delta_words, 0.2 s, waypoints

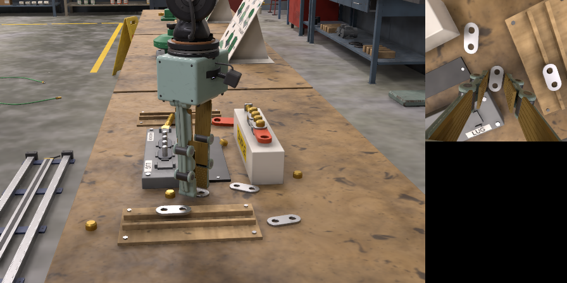R -35 414 941, -1 100 0, -48 0 -88, 35. Camera 1303, 0 34 94, 100 0 0

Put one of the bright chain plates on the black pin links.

R down 5 tipaway 0
